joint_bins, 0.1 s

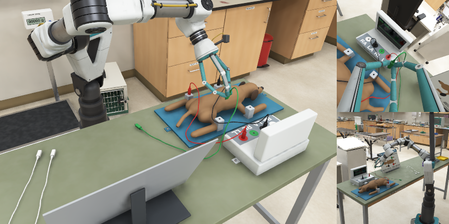R joints 128 12 -108 88 -102 77 -5, 690 41 206, 67 -12 -73, -15 -99 3, 5, tips 0 -15 198, 3 5 197, -4 5 198. Torso joints 266. Base. Camera 987 -772 728, -45 67 -59, 82 57 3

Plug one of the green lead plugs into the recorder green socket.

122 118 122 119 111 125 138 48 128 128 128 128 128 128 128 128 128 128 128 128 128
